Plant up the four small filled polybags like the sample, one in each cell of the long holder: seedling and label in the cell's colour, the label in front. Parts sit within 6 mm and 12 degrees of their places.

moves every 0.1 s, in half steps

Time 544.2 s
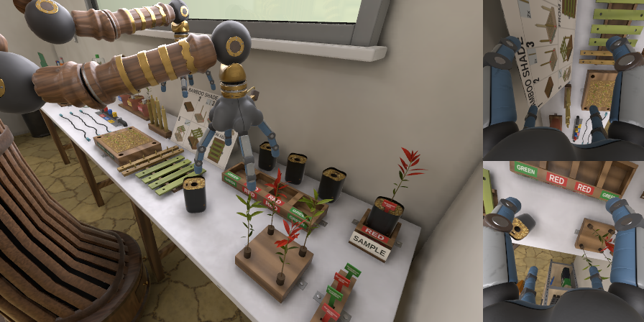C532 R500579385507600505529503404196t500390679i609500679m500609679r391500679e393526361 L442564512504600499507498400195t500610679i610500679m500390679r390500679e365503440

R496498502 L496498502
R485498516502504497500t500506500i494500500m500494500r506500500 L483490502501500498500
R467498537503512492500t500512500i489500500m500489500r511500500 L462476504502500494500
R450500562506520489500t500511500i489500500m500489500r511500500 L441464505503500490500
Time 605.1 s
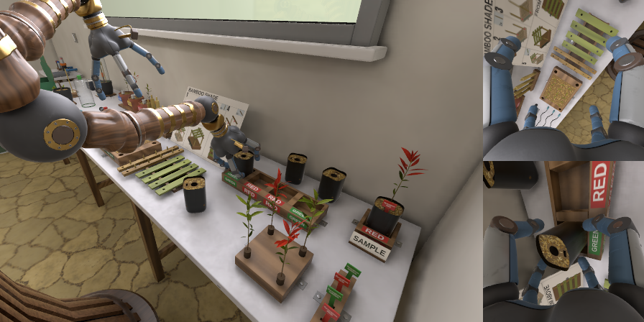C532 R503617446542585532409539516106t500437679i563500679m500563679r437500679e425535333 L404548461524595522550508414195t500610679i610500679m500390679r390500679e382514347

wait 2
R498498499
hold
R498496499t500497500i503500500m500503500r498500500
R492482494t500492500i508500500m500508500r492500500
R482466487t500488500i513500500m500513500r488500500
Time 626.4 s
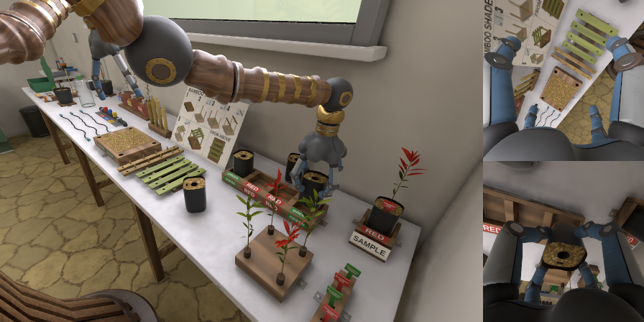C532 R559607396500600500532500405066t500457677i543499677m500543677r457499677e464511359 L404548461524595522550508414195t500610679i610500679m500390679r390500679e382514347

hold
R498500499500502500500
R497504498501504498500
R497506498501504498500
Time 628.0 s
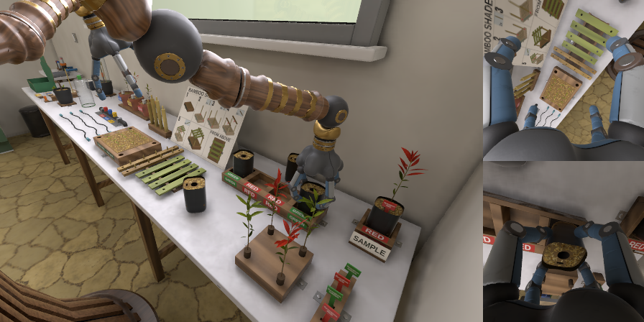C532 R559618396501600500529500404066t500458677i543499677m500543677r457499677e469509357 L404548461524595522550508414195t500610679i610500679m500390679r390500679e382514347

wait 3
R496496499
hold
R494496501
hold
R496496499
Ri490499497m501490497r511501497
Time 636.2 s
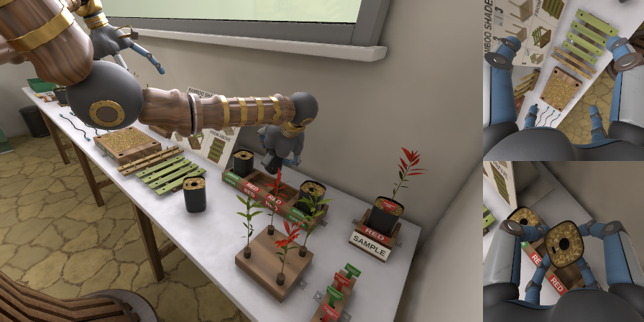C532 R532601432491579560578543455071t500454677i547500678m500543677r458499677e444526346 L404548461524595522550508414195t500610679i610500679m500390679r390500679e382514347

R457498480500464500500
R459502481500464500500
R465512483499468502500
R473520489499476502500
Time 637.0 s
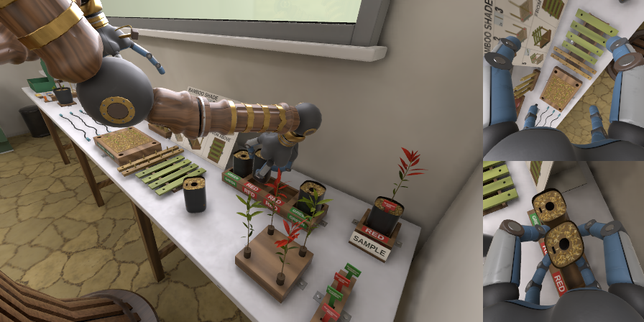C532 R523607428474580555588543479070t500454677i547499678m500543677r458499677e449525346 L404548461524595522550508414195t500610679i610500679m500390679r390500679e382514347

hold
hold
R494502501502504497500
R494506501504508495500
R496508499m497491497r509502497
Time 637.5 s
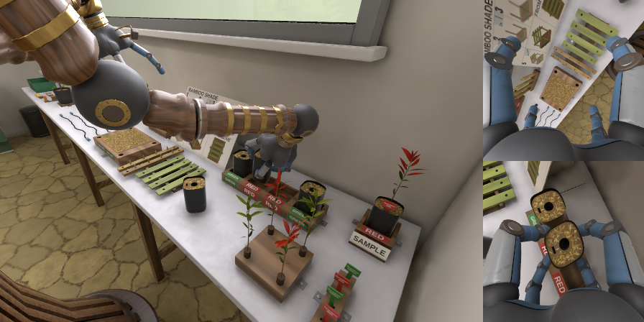C532 R523608428477579556588542477070t500454677i547499678m500543677r458499677e447526345 L404548461524595522550508414195t500610679i610500679m500390679r390500679e382514347

R497512498
R498520499501500498500
R498526499
R498526499
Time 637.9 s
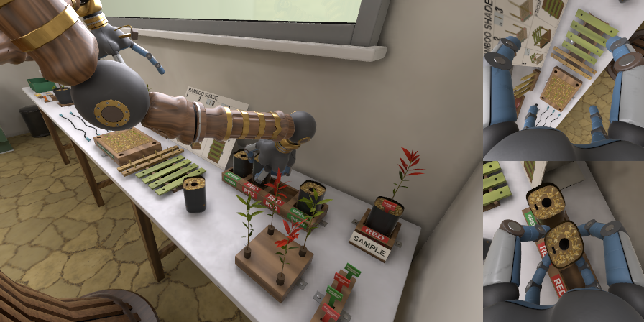C532 R523613428478579557588541477070t500454677i547499678m500543677r458499677e448526345 L404548461524595522550508414195t500610679i610500679m500390679r390500679e382514347

R498522499
R496516499
R496510499
R498506499
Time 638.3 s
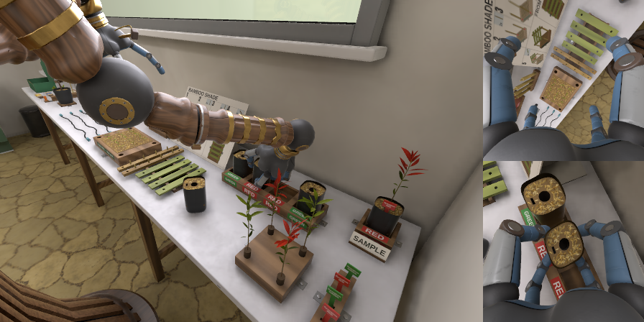C532 R523617428478579557588541477070t500454677i547499678m500543677r458499677e449525345 L404548461524595522550508414195t500610679i610500679m500390679r390500679e382514347

R498504499
hold
hold
R496500499t500505498i492497497m498493497r507502497
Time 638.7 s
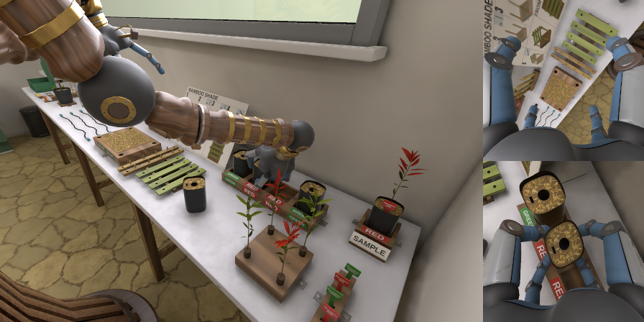C532 R523618428478579557588541477070t500453677i547499678m500543677r458499677e450525345 L404548461524595522550508414195t500610679i610500679m500390679r390500679e382514347

Rt500502499i497499499m499498499r502501499
Rt500499500i501500500m500501500r499500500
Rt500499500m499502500r498500500
Rt500498500i501500500m499502500r498500500
Rt500498500i501500500m499502500r497500500
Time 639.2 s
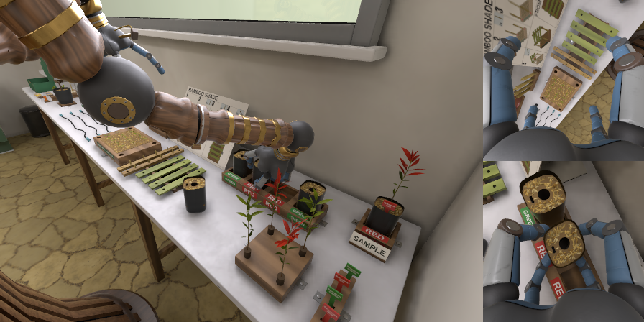C532 R523618428478579557588541477076t500450678i550499678m500546677r456499677e450525345 L404548461524595522550508414195t500610679i610500679m500390679r390500679e382514347

Rt500494500i505500500m499508501r492501501
Rt500487500i513500500m500516501r485501501
Rt500487501i513500501m500515502r485501502
Rt500493501i508501500m500510501r489501501
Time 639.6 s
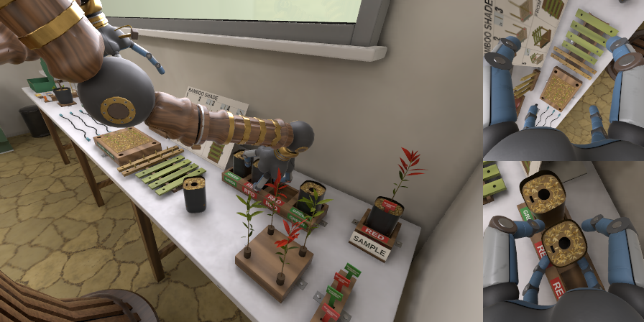C532 R523618428478579557588541477103t500437678i562499679m500560679r441500678e450525345 L404548461524595522550508414195t500610679i610500679m500390679r390500679e382514347

hold
Rr497500500
hold
hold
R501482488t500494500i506500500m500506500r494500500
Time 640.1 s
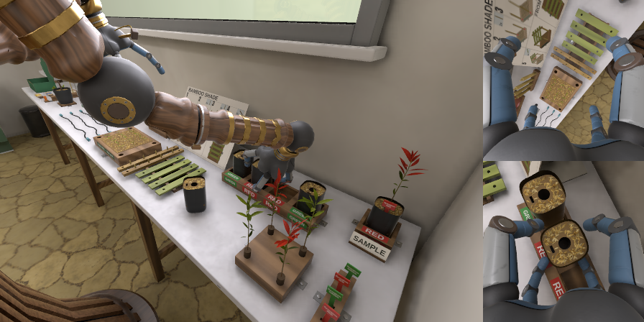C532 R523618428478579557588541477106t500437679i563500678m500562679r438500679e450525345 L404548461524595522550508414195t500610679i610500679m500390679r390500679e382514347

R505464476t500489500i511500500m500512500r488500500
R508450466t500488500i512500500m500513500r488500500
R510444460
R509438459499494494500m500504500r496500500
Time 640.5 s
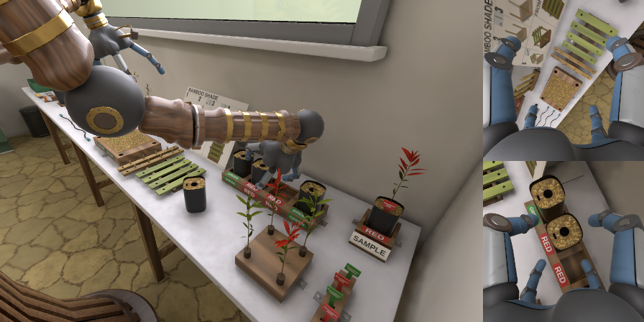C532 R526607420479579557589540477131t500425679i575500678m500575679r426500679e446528341 L404548461524595522550508414195t500610679i610500679m500390679r390500679e382514347

R502436461498488489500
R481436468498482483500
R460440477497476478500
R445446480497472475500
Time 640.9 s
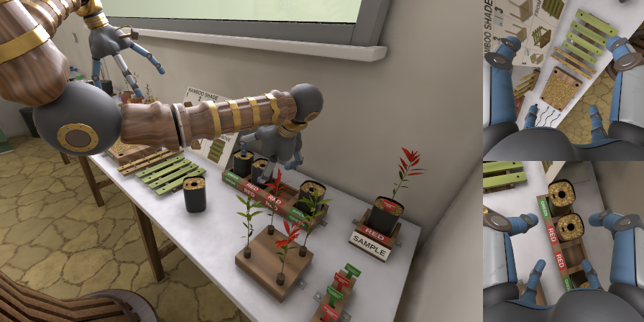C532 R521594413483584552596526489132t500424679i575500678m500576679r425500679e439532334 L404548461524595522550508414195t500610679i610500679m500390679r390500679e382514347

R437452480498472476500
R431460478498472476500
R430466477497470478500
R430470477496470479500
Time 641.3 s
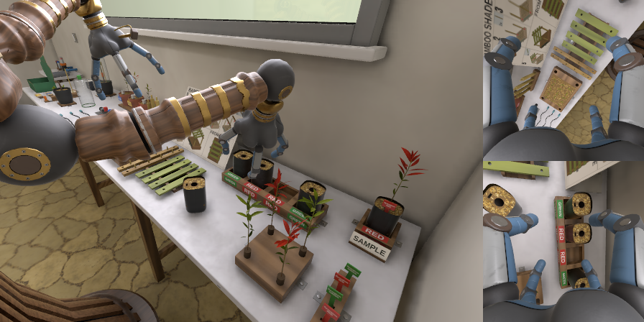C532 R507585408489588547599507510132t500424679i575500678m500576679r425500679e428537322 L404547461524595522550508414195t500610679i610500679m500390679r390500679e382514347

R428474475493470480500
R427480474493470480500
R423484476495468481500
R421492475493468482500
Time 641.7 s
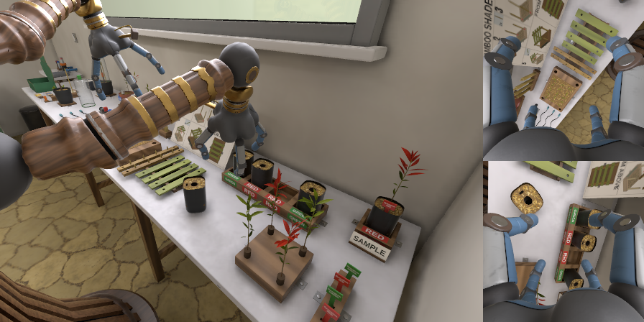C532 R492581402493591541594492532132t500424679i575500678m500576679r425500679e420539309 L404548461524595522550508414195t500610679i610500679m500390679r390500679e382514347

R423496476492468484500
R421504478491468486500
R423512479490468487500
R425522483490468487500e489496452
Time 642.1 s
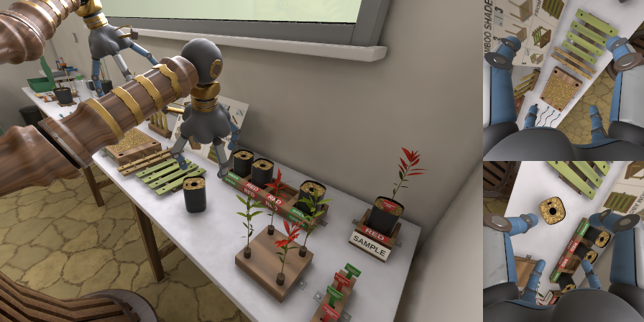C532 R476583397496594533582485555132t500424679i575500678m500576679r425500679e414539297 L404548461524595522550508414195t500610679i610500679m500390679r390500679e382514347

R430530487490468487500
R442540494491470488500
R454548500492472491500
R474544505493480492500
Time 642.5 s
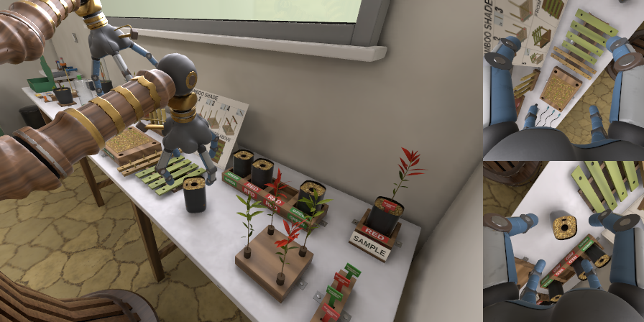C532 R464593396497597525567483572132t500424679i575500678m500576679r425500679e413538289 L404548461524595522550508414195t500610679i610500679m500390679r390500679e382514347

R487536508496488495500
R494518505498494499500
R497504500
hold
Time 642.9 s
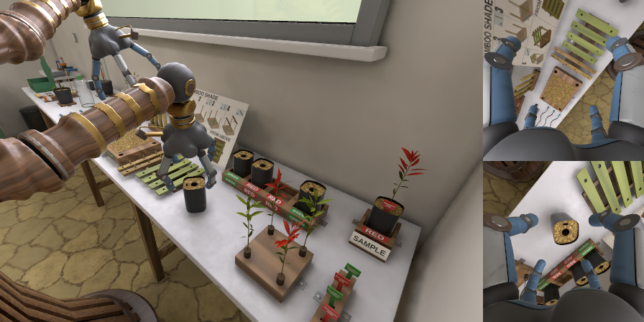C532 R464597397498597524564483575132t500424679i575500678m500576679r425500679e413538290 L404548461524595522550508414195t500610679i610500679m500390679r390500679e382514347

hold
hold
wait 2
R500500500
hold
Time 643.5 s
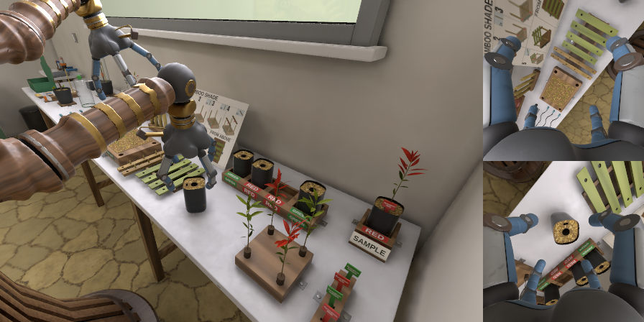C532 R464597396498597524564483575132t500424679i575500678m500576679r425500679e413538290 L404548461524595522550508414195t500610679i610500679m500390679r390500679e382514347

hold
hold
R495524506t500506500i494500500m500494500r506500500
R496550512t500512500i488500500m500489500r511500500
R498562516t500512500i487500500m500488500r512500500
